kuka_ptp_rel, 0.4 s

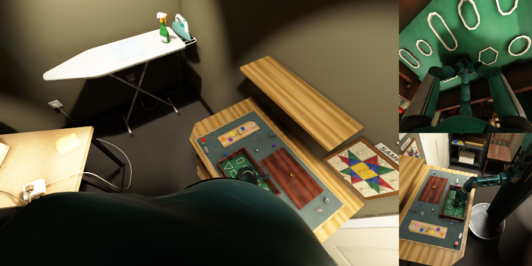R joints 17 -9 92 15 -42 161, 393 -69 40, 6 3 -100, -99 8 -6, 7, tips 0 -12 152, 10 6 152, -10 6 152. Torso joints 839. Base. Camera 91 29 918, 47 22 -86, 43 -90 0

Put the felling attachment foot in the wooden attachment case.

GRIP(12.0)
SET_thumb({thumb_x 0.0, thumb_y -6.4, thumb_z 1.9})
SET_index({index_x 3.1, index_y 3.0, index_z 0.8})
SET_middle({middle_x -7.0, middle_y 5.6, middle_z 2.4})
